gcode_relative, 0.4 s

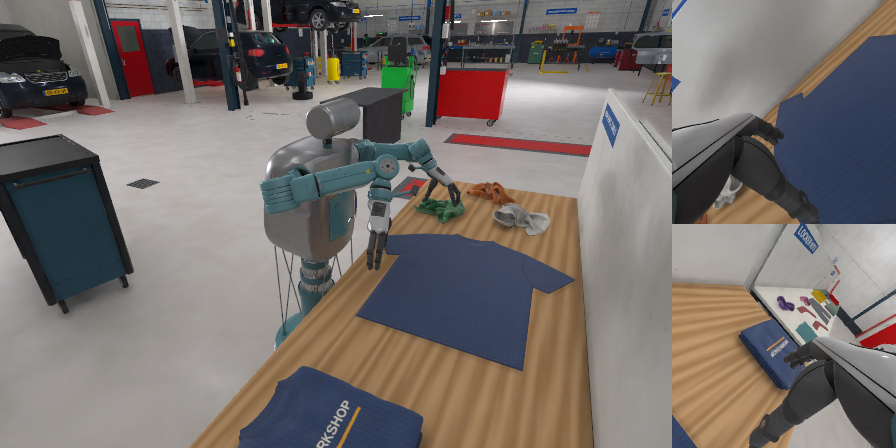R 470 -420 1103, 0 0 -100, 18 -98 0, 96, tips 15 -12 123, 21 106 124, 4 106 125. L 489 181 1018, 0 0 -100, -100 0 0, 96, tips 15 12 123, 21 -106 124, 4 -106 125. Base. Camera 776 -1217 1623, -43 78 -45, 88 47 -3

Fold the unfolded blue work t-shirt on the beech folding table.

T1 G91 G1 X-4.0 Y6.0 Z-5.1 A-0.1 B-0.3 C9.7 S72.7
T1 M100 (thumb) 0.2 15.0 0.6
T1 M100 (index) -0.1 -15.7 0.7
T1 M100 (middle) 0.0 -15.9 0.0
T2 G91 G1 X-14.4 Y1.9 Z-5.8 A0.0 B0.0 C-5.3 S72.4
T2 M100 (thumb) 0.2 -14.9 0.6
T2 M100 (index) -0.1 16.2 0.7
T2 M100 (middle) 0.0 15.9 0.0
